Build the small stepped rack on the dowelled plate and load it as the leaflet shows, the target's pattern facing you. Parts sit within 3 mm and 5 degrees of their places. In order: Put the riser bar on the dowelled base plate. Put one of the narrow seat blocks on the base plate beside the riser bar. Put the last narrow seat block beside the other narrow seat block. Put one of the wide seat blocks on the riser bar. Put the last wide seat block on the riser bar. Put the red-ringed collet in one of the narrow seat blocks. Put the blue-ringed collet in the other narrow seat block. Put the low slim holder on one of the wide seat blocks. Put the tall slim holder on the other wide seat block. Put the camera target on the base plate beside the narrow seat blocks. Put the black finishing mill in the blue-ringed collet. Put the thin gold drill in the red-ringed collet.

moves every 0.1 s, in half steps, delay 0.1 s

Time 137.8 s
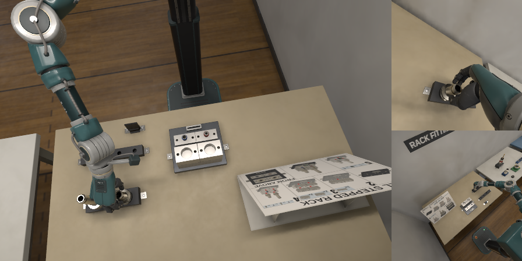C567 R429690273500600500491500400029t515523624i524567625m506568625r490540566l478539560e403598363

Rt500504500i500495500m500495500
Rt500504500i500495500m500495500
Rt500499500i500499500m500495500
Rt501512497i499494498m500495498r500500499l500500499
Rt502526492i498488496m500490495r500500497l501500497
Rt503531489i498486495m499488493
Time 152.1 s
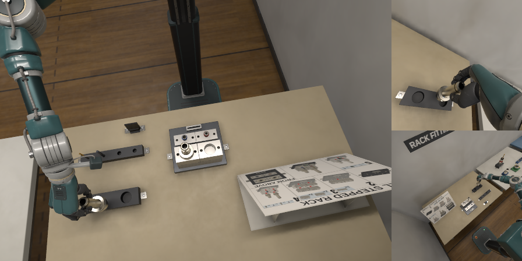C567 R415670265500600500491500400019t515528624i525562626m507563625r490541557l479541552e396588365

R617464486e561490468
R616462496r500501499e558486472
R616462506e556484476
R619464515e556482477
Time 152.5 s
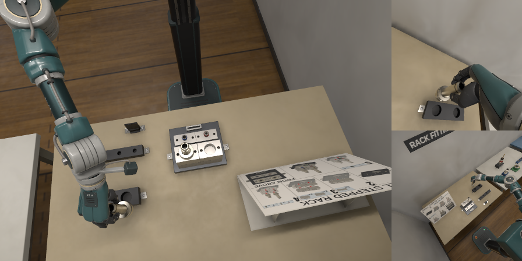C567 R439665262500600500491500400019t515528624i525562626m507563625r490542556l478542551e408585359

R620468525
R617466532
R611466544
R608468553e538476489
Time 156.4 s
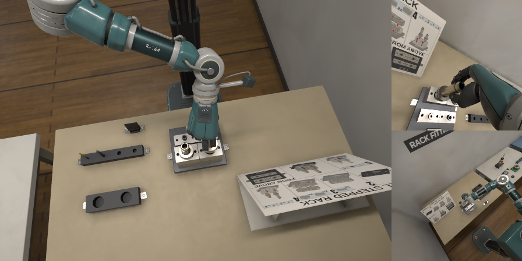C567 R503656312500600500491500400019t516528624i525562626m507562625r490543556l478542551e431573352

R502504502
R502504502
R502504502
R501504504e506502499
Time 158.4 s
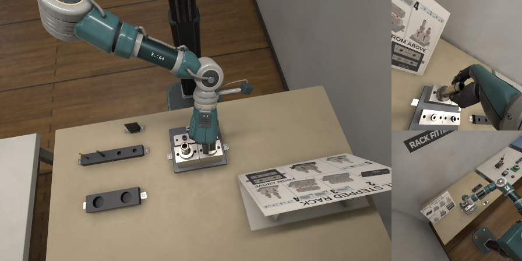C567 R504664312501600499491499400019t516528625i524562625m506562625r490543556l478542551e433578352

hold
R500512502t501519494i497490497m500493497
R500510502t500499500i499500500m501500500
Ri499501500m500501500
Rt500499500i500502500m500502500
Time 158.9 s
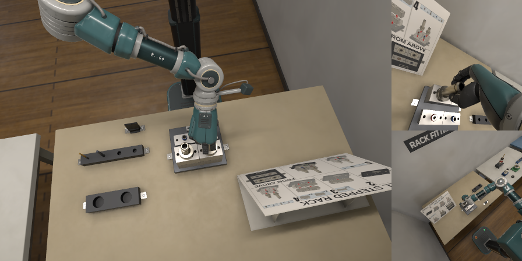C567 R504664311501600500491500400021t516526625i525562626m506561624r490543556l478542551e434578352

Ri500503500m500503500
Rt500499499i500503500m500503500
Rt500495500i499509500m500509501r500498504l500500502
Rt500492500i499510500m500510501l500499503
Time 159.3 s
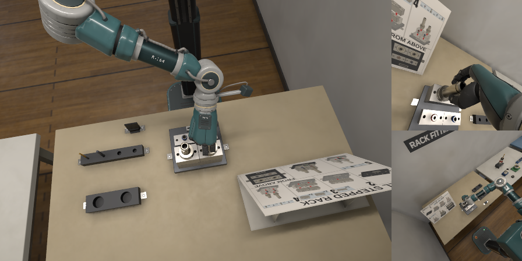C567 R504666311500600500491500400026t516524625i525565626m507565624r490543556l478542551e434578352

R501490504t499501500i499502500m500502500r500497504l501497504
R501474504m500498500r500499505l501498505
R502452502l500500503
R502436502t500503500r500501503l500500503
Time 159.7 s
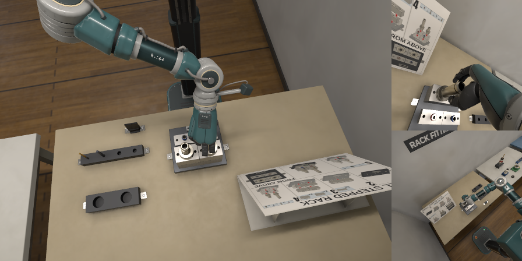C567 R503663311500600500491500400034t515522624i524570626m506570625r490540561l479539556e433577352

R487434508r500500502e477458505
R463452519500498502500t500501500r500500502e454460510
R433474529500494502500l500500501e433472515
R412496538500492500500r500500501e412486522
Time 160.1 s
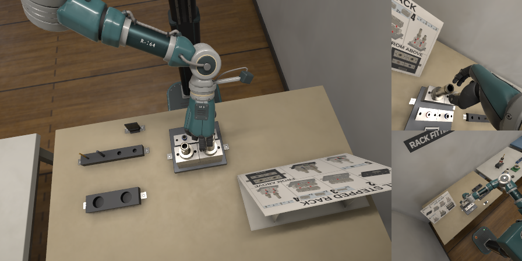C567 R500652313500600500492500400030t515524624i524569626m506569625r490540565l479539559e428569353

R401510543500492500500
R399522544500490500500
R403530543500490500500
R405536543502490500500
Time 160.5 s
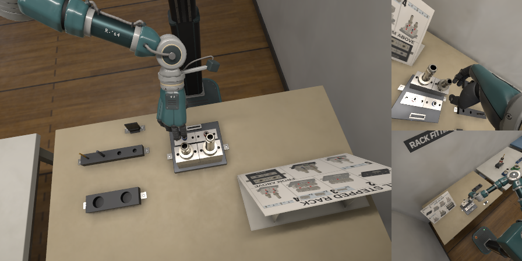C567 R481653320500600499498499400030t515524624i524569626m506569625r490540566l478539559e408568359

R405540543502490500500e403536557
R407544542500490500500e398550568
R407550542500490500500e403552575
R410552540500490502500e416542579
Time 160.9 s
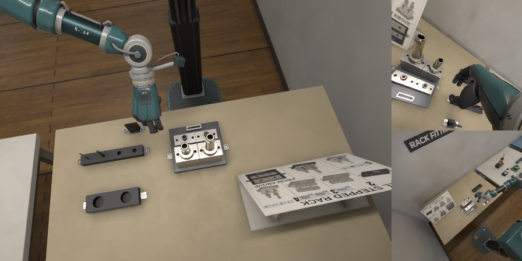C567 R462661329500600500505500400030t515524624i524569626m506569625r490540566l478539559e388575370

R414556538500490500500e426542583
R416558537500490500500e436530580
R416566537500490500500e449526574
R420570535500490500500e456528573
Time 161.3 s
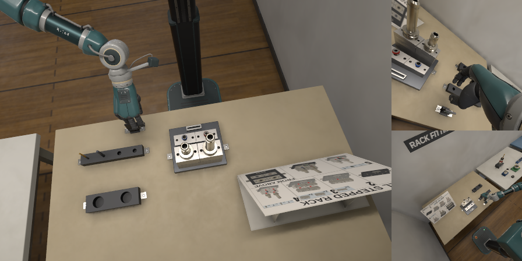C567 R443672336500600500512500401030t515524624i524569626m506569625r490540566l478539559e373583386

R433568531500492500500
R448562523
R472546514
R489528507
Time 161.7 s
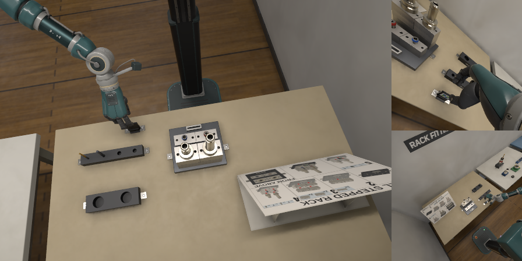C567 R429686342500600500517500402030t515524624i524569626m506569625r490540566l478539559e366588397

R502512502
hold
hold
hold
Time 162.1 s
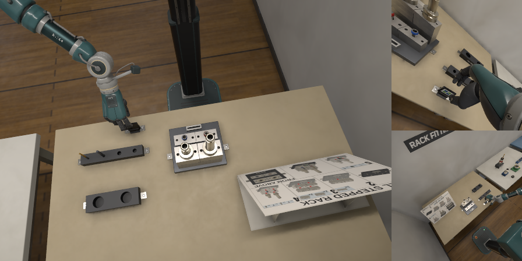C567 R428690342500600500517500402030t515524624i524569626m506569625r490540566l478539559e366589396

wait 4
R502508500t500505500i500494500m500495500
R502520498500498500500
R502534498t500505500i500494500m500495500
R502542500t500504500i500494500m500495500
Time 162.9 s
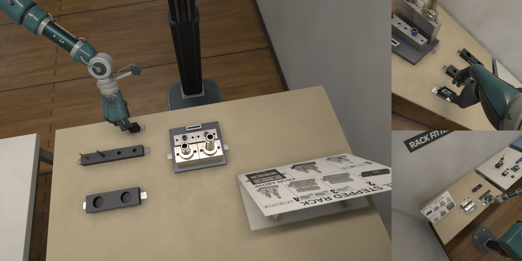C567 R428692342500600500518500402022t515528624i524565626m506566625r490540566l478539559e367590396

R502538502t500504500i500494500m500495500
R502528502t500504500i500494500m500495500
R502514502t500504500i500494500m500495500
Rt500505500i500494500m500495500
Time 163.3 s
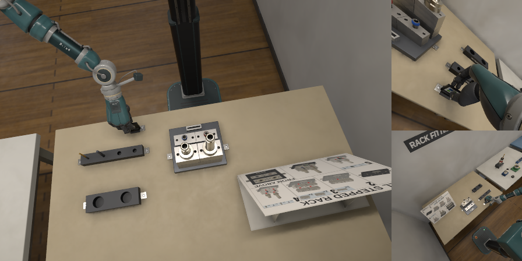C567 R428699342500600500518500402011t515533624i524558626m506560625r490540566l478539559e369594393

Rt500505500i500494500m500494500
Rt500501500i500498499m500494500
Rt500504498i499496498m500499499
Rt501512496i498494497m499497497r500500498l501500498
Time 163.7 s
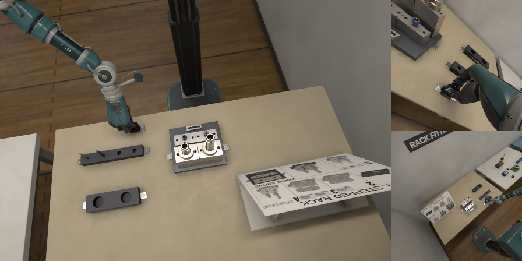C567 R428700342500600500518500402003t515535625i524553626m507554626r490540566l478539559e370595393

Rt502519493i498491497m499495496r500500497
Rr500500497l501501497
Ri497490497m500493497r500500497
R502486502i497490496r500500497l501500498
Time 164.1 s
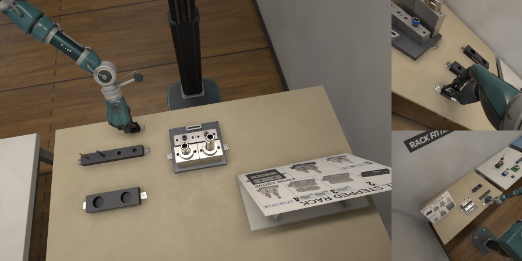C567 R428700342500600500518500402001t515537624i525553626m506554625r490540563l479539557e370595393

R502466502r500500497l500500498
R518452502500500502500r500500497l500500498e494474501
R546448502499500504500e509482481
R581454499499500506500r500501497l500501498e528498456
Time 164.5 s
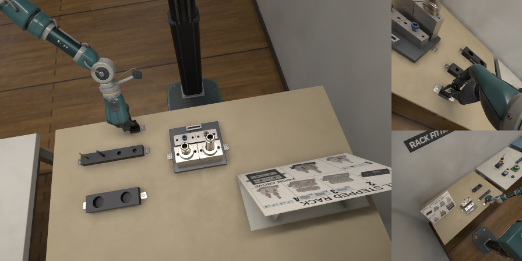C567 R428695342500600500518500402001t515537624i524552626m507554625r490540560l479540554e368592394

R605462497499500510500e550512432
R620472497499498510500e568522421
R623476499499498510500r499501499l500501499e583520415
R623482501499500510500e592524418
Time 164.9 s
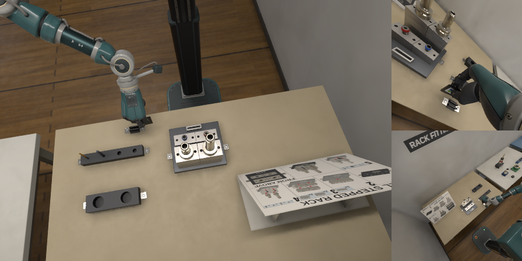C567 R447687341495600499518500402001t515537624i524552626m507554625r490541557l479541552e377594382

R623484501498500512500e608526420
R623490499498500512500m499493496r500501499e615528429
R623494499496500512500e622526438
R611502499497500508500e609528457
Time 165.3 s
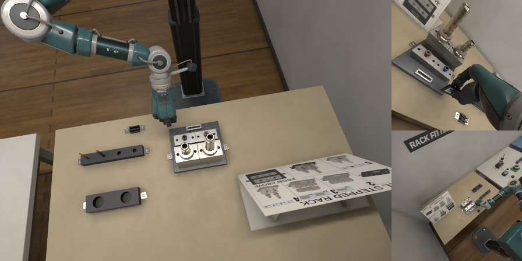C567 R471684340487599498518500402001t515537624i524552626m507554625r490542556l478542551e399599366

R589514500499500506500e591526472
R557520500
R526518502
R506512503
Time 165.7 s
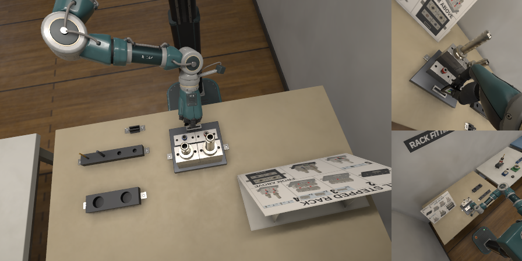C567 R490686339482598497518501402001t515537624i524552626m507554625r490543556l478542551e418604359

hold
R500500502498500500500
hold
hold
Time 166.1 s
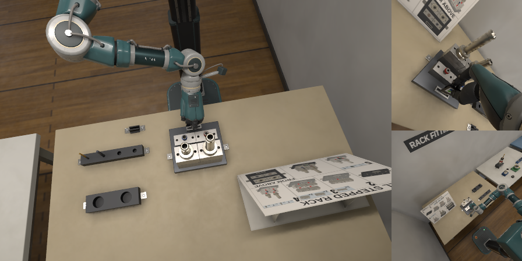C567 R490688340483598497518500402001t515537624i524552626m507554625r490543556l478542551e419605359

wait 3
R504500503500502500500
R503504505498506500500
R503508506496508499500
R503510506494508499500t503517494
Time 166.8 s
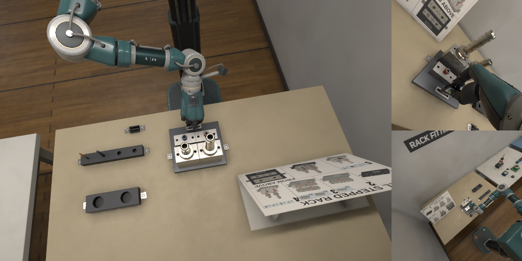C567 R490688340483598497517499401001t515537624i524552626m507554625r490543556l478542551e419606359

R503508506494508499500
R505508507494508499500
R503508505496506499500
R502508502
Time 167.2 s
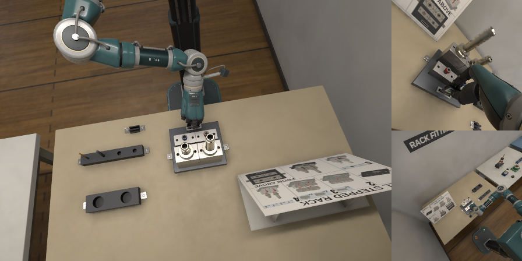C567 R490690340483598494511496401001t515537624i524552626m507554625r490543556l478542551e421609360

R500508498
R500508498
R502506500
R505504505
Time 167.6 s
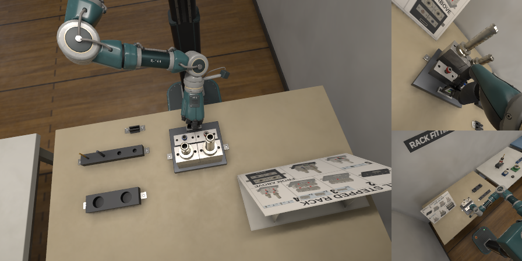C567 R490692340483598493510495401001t515537624i524552626m507554625r490543556l478542551e421610360

R507504505498500498500
R505504505501500494500
R499502504502500488500
R492502501502500482500e467494507
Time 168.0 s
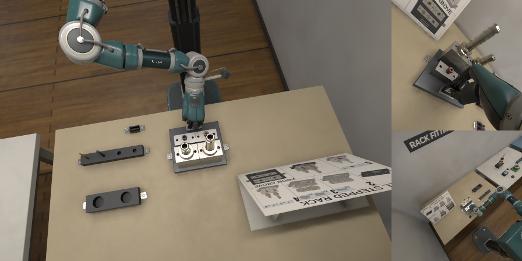C567 R491693340485599493510495401001t515537624i524552626m507554625r490543556l478542551e421611361

R490502501503500480500
R490504499503500480500
R494506501502500486500
R496508501501500492500
